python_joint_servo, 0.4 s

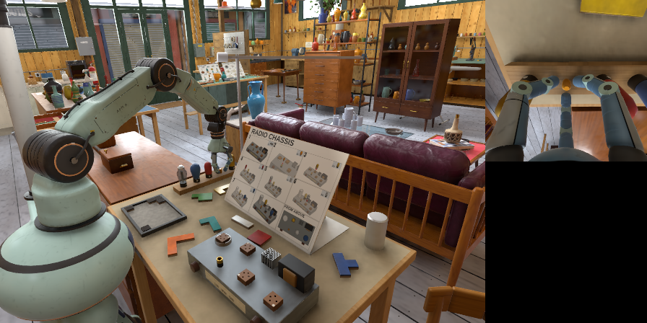R joints -19 56 70 -2 51 -130, 588 206 39, -1 -1 -100, -87 50 1, 26, tips 0 -21 147, 18 11 147, -18 11 147. Torso joints 319. Base. Camera -58 -817 565, 56 74 -38, 78 -62 -5
arm.servo_j([-0.333, 0.976, 1.221, -0.031, 0.890, -2.266])
arm.gripper.move(0.026)
arm.move_thumb(0.000, -0.021, 0.147)
arm.move_index(0.018, 0.011, 0.147)
arm.move_middle(-0.018, 0.011, 0.147)
torso.move(0.319)
base.move(0.000, 0.000, 0.000)

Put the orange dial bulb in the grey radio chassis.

arm.servo_j([-0.334, 0.983, 1.223, -0.032, 0.877, -2.264])
arm.gripper.move(0.020)
arm.move_thumb(0.000, -0.016, 0.147)
arm.move_index(0.014, 0.009, 0.147)
arm.move_middle(-0.014, 0.009, 0.147)
